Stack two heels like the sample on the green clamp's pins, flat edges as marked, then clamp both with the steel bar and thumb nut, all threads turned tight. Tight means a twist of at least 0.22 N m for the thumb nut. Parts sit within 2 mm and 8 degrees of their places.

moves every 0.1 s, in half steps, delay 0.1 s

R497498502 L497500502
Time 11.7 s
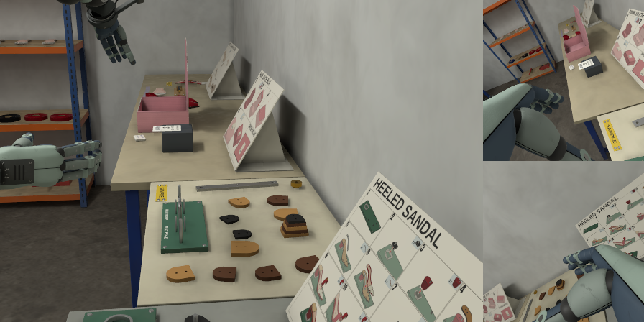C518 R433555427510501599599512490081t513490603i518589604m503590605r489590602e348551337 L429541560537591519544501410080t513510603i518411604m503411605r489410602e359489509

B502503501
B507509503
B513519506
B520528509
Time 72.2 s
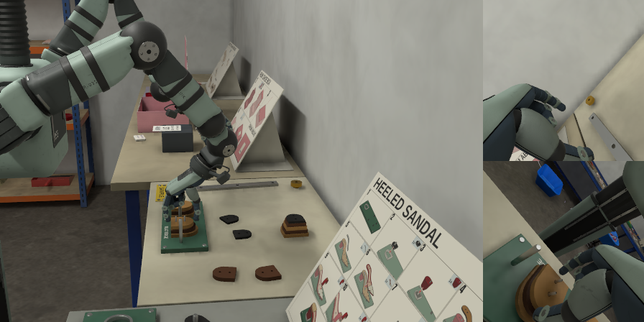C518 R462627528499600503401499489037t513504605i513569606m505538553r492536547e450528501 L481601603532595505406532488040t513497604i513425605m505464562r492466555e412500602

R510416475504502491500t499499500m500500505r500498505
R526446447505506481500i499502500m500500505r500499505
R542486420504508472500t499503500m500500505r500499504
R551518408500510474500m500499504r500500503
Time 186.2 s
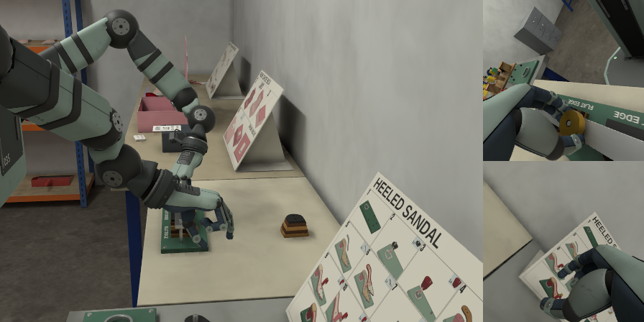C518 R487601445532595503594468513020t513517604i513562605m505536562r491534556e421519393 L461623541500600500539500592023t513480604i520442605m504445604r492466552e424525567

Lt503473490i498516495m500510496r500500498
Lt502476492i498514496m501508497r500500498
Lt502479494i498513497m500507498r500500498
Lt501481494i498512497m500506498r500499498
L497500499500504500500t501483495i498511497m500505498
L497500499500518500500t501484496i498510498m500504499r500499499
L496500498500536500500t501485496r500499499
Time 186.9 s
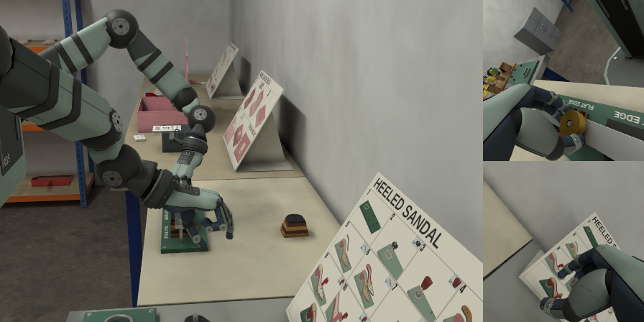C518 R487601445532595503594468513020t512517604i513562605m505536562r491534556e421519393 L461623541500600500540500592024t513480604i520442606m505445604r492466548e424525567

L494500499502556499500t500482495i499511497
L496500500502570499500r500499499
L494500501501564502500t496479494i499513496m501504498
L492500502501550502500t492477492i499515495m501504498
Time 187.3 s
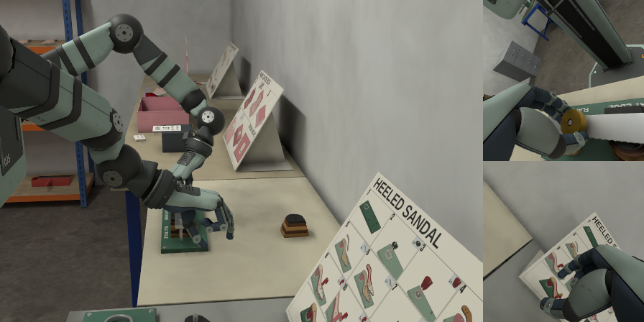C518 R487601445532595503594468513020t512517604i513562605m505536562r491534556e421519393 L461623540501600500570499571024t519481604i519441606m504447604r492464547e428527559

L493500504500530500500t489475492i499517495
Lt490474491i499515496m501508497
L497500499t490473490
Lt489474491
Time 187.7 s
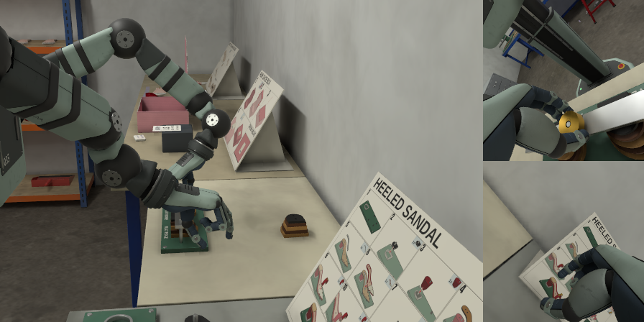C518 R487601445532595503594467513020t512517604i513562605m505536562r491534556e421519393 L460623541500600500584500554023t520480604i520443605m505445604r492464547e430529554

L497500499500504500500t488476491i498513496m500508497
L497500499500518500500t487477492i498512496m500507497
L497500499500536500500t487479493i499511497m500506498
L496500498502554499500t487480493i499510497m501506498
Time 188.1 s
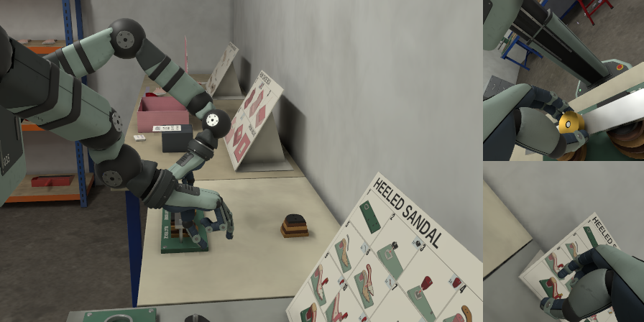C518 R487601445532595503594468513020t512517604i513562605m505536562r491534556e421519393 L460623541500600500587500550024t519480604i520443605m505445604r492464547e431529553

L498502497502566499500t487481494
L498502497500560500500
L498500497500548500500t485479493i499511497m501507498
L498500501500528500500t487476491i499513496m501507497
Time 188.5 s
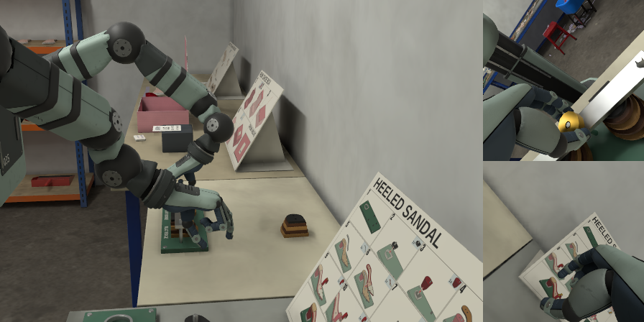C518 R487601445532595503594468513020t512517604i513562605m505536562r491534556e421519393 L460622541500600500599500513024t519481604i520442605m505445604r492464547e432531541

L498500504t490476491i499514496m501506498
hold
hold
Lt497482495i499511497m500504498
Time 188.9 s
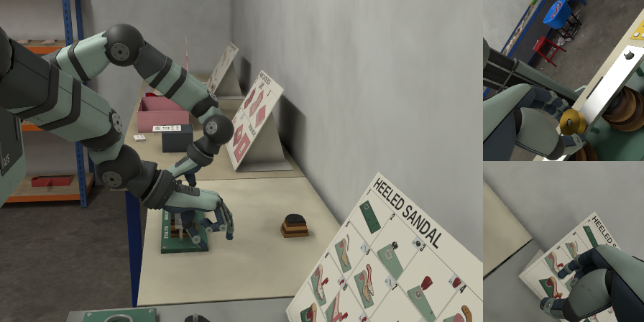C518 R487601445532595503594468513020t512517604i513562605m505536562r491534556e421519393 L460623540500600500600500501025t514481604i520441606m505445604r492464547e432531537

L498498504t497494499i500504500m500502500
Lt500501500i500499500m500499500
hold
Lt499500500i500499500m500499500
Lt499500500i500499500m500499500
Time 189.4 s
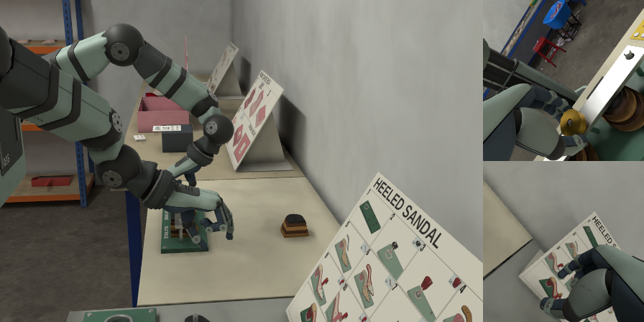C518 R487601445532595503594468513020t512517604i513562605m505536562r491534556e421519393 L460622540500600500600500501028t515483605i520439606m505444605r492464547e432531537

Lt499502500i500497500m500497500
L498496504t499506499i500494499m501491500r500501502
L498476504500498500500t499509500i500492500m501486500r500502505
L498454508497492499500t499506500i499495500m501489500r500502506
L499444522494470499500t499502500m500495500r500501505
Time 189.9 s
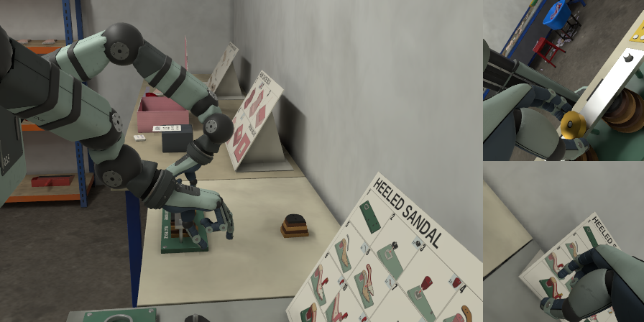C518 R487601445532595503594468513020t512517604i513562605m505536562r491534556e421519393 L460621541500600500600500501041t513488604i521434605m505436605r492465549e432530537

L500448538492448498500r500500504
L499462548489436497500m500501501
L500476549488430496500
L502482548488430496500m500501500r500500501
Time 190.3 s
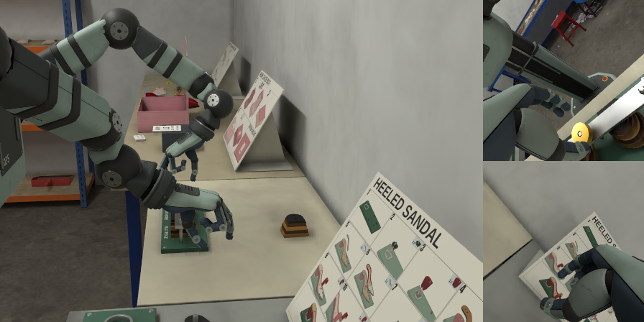C518 R487601445532595503594468513020t512517604i513562605m505536562r491534556e421519393 L461610547502600495594499533046t513490604i520432606m505430605r492466555e427523554

L500482547489430493500
L499482545492430491500e445482578
L499482545492430491500
L499482545494432490500
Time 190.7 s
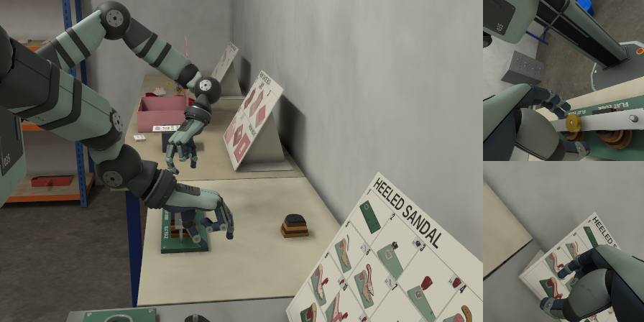C518 R487601445532595503594468513020t512517604i513562605m505536562r491534556e421519393 L462607557511599491564499576046t513490604i520432606m505432605r492466555e417519573

L499484545495432489500
L498484543496430490500
L500484542498430489500
L501484539500434488500
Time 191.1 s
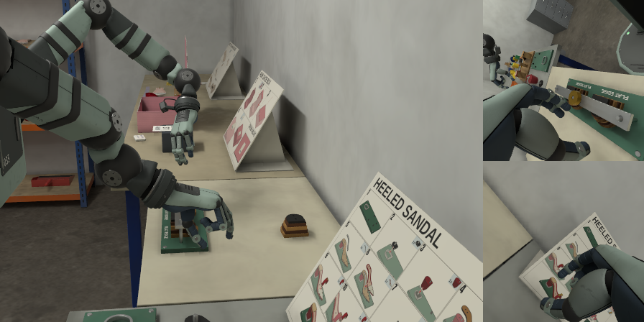C518 R487601445532595503594468513020t512517604i513562605m505536562r491534556e421519393 L462604567522597496518500598046t513490604i520432606m505432605r492466555e403514584

L500484538500440488500
L500486531501452490500
L500490519501466494500
L499496510501480497500
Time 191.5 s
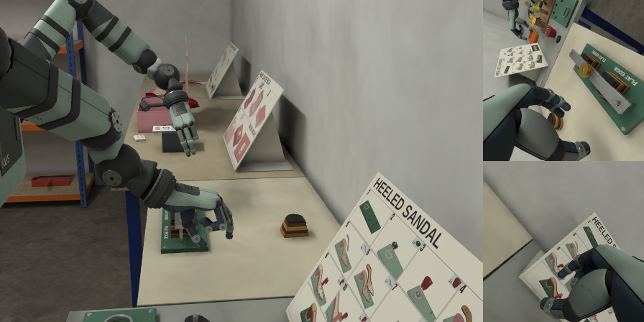C518 R487601445532595503594468513020t512517604i513562605m505536562r491534556e421519393 L463600575529595508474500596046t513490604i520432606m505431605r492466555e392510587

hold
hold
hold
hold
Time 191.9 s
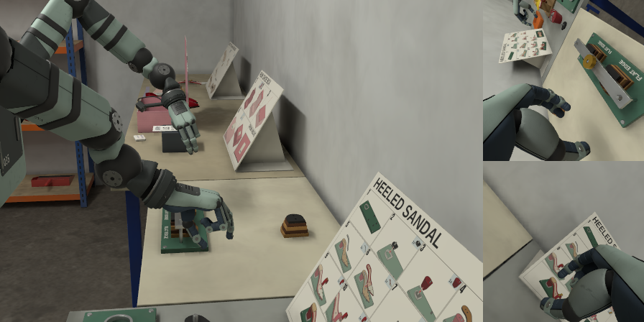C518 R487601445532595503594468513020t513517604i513562605m505536562r491534556e421519393 L463600577529595511465500594046t513490604i520432606m505431605r492466555e390509587

hold
L500496496
hold
L499498498
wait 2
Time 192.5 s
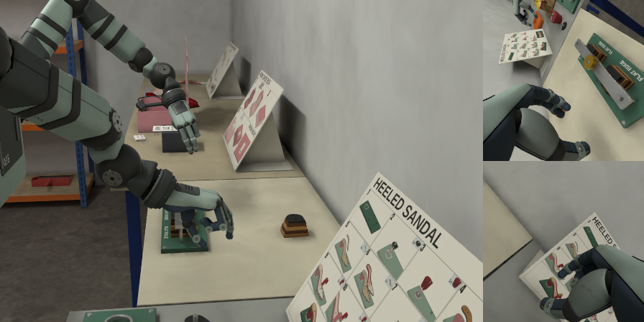C518 R487601445532595503594468513020t512517604i513562605m505536562r491534556e421519393 L463600576529595511465500594046t513490604i520432606m505431605r492466555e390508587

hold
hold
hold
hold
